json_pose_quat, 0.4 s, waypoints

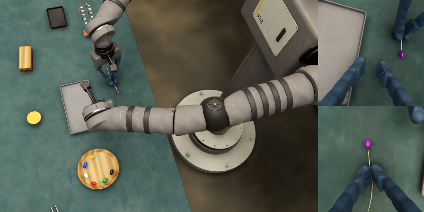R 606 -113 15, -6 27 -96, 97 22 0, 0. L 675 -17 49, -12 -53 -84, -99 1 14, 19. Camera 752 478 1203, -22 -34 -92, -94 33 10
{"right": {"position": [0.606, -0.113, 0.015], "rotation": [0.107, -0.617, -0.775, -0.088], "gripper": 0.000}, "left": {"position": [0.675, -0.017, 0.049], "rotation": [0.243, 0.687, -0.669, 0.146], "gripper": 0.019}}

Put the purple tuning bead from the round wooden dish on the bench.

{"right": {"position": [0.606, -0.112, 0.017], "rotation": [0.113, -0.616, -0.774, -0.091]}, "left": {"position": [0.674, -0.017, 0.048], "rotation": [0.242, 0.685, -0.671, 0.146]}}
